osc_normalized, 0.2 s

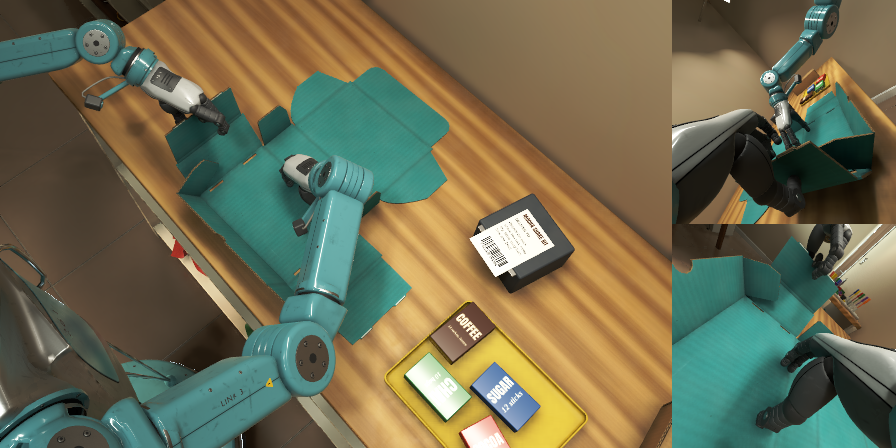R 559 -18 796, 1 1 -100, 18 98 1, 72, tips 15 1 124, 21 88 125, 4 88 125. L 501 152 888, 15 -38 -91, -33 85 -41, 35, tips 15 -12 111, 15 -81 112, 6 -43 74. Base. Camera 217 -461 1858, 29 31 -90, 71 -71 -2

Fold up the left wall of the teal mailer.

[0.000, 0.000, 0.000, 0.000, 0.000, 0.000, -0.42, 0.000, 0.000, 0.000, 0.000, 0.000, 0.000, 0.000, 0.000, 0.000, 0.002, -0.153, 0.059, -0.014, -0.011, 0.006, 0.26, 0.007, 0.001, 0.000, 0.000, 0.000, 0.000, 0.000, 0.000, 0.000, 0.000, 0.000, 0.000]
